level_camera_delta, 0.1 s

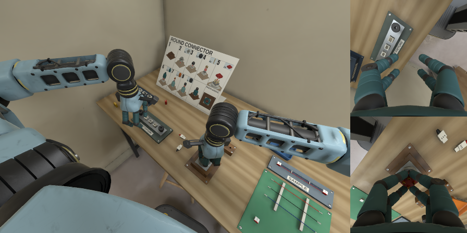R 116 476 202, 0 100 0, -9 0 100, 1, tips 19 -8 130, 19 9 131, -19 9 131, -19 -9 131. L -143 405 326, 0 100 0, -17 0 -98, 40, tips 18 28 131, 19 -28 131, -19 -28 131, -19 28 131. Base. Camera 1355, 0 77 64, 100 0 0

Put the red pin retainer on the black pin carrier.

R500501500500500500499t499504499i500494497m501493497r501507497 L500500500500500500499t500500500i500500500r500500500 B500500500
